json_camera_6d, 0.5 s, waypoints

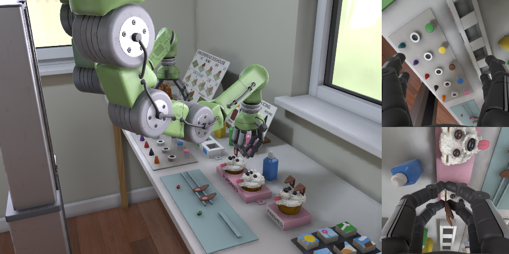R 185 81 1218, -1 90 44, -91 17 -37, 0, tips 19 -7 146, 18 7 146, -18 8 146, -18 -8 147. L -89 -117 1563, 2 93 37, 99 4 -15, 126, tips 18 74 147, 18 -74 147, -18 -74 147, -18 74 147. Base. Camera 639, -2 -93 -37
{"right": {"position": [0.185, 0.081, 1.218], "rotation": [0.406, 0.406, -0.819, -0.914, 0.170, -0.369], "gripper": 0.000, "thumb": [0.019, -0.007, 0.146], "index": [0.018, 0.007, 0.146], "middle": [-0.018, 0.008, 0.146], "ring": [-0.018, -0.008, 0.147]}, "left": {"position": [-0.089, -0.117, 1.563], "rotation": [0.157, -0.371, 0.915, 0.987, 0.037, -0.155], "gripper": 0.126, "thumb": [0.018, 0.074, 0.147], "index": [0.018, -0.074, 0.147], "middle": [-0.018, -0.074, 0.147], "ring": [-0.018, 0.074, 0.147]}, "base": [0.000, 0.000, 0.000]}

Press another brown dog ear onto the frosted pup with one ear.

{"right": {"position": [0.185, 0.097, 1.225], "rotation": [0.406, 0.406, -0.819, -0.914, 0.171, -0.369], "gripper": 0.000, "thumb": [0.019, -0.004, 0.145], "index": [0.018, 0.003, 0.145], "middle": [-0.018, 0.004, 0.145], "ring": [-0.018, -0.003, 0.145]}, "left": {"position": [-0.089, -0.117, 1.564], "rotation": [0.157, -0.371, 0.915, 0.987, 0.037, -0.155], "gripper": 0.126, "thumb": [0.018, 0.074, 0.147], "index": [0.018, -0.074, 0.147], "middle": [-0.018, -0.074, 0.147], "ring": [-0.018, 0.074, 0.147]}, "base": [0.000, 0.000, 0.000]}
